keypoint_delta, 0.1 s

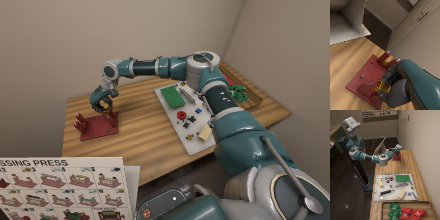R -287 467 363, 0 100 1, -95 1 -31, 15, tips 15 32 124, 21 63 125, 4 62 125, -11 67 122, -27 77 111. Base. Head -23 52. Camera 1389, 0 79 61, 100 0 0

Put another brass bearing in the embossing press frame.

R500505501485501494512500503t501509498i500494498m500497499l500500500 B500500500
